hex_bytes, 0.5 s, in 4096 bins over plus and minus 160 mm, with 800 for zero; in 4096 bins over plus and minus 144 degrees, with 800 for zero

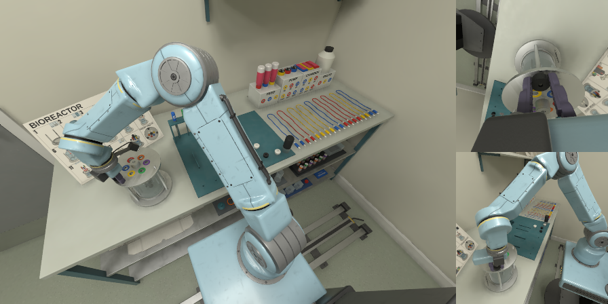R -358 522 306, 0 100 0, -91 0 42, 24. Base. Camera 711, 0 78 63, 100 0 0

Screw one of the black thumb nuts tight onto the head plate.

87E857802800802B3DFED800800800
